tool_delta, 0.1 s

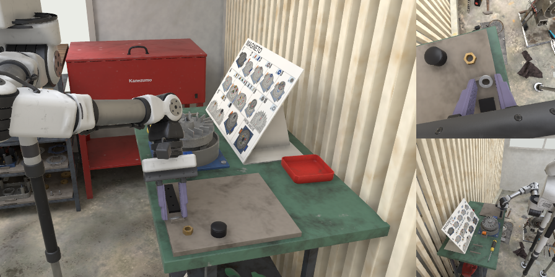R -62 503 688, 13 88 -46, -97 1 -25, 31. Base. Camera 519, 1 43 90, 100 -2 0

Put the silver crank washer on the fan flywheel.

R500500501499500500498 B500500500
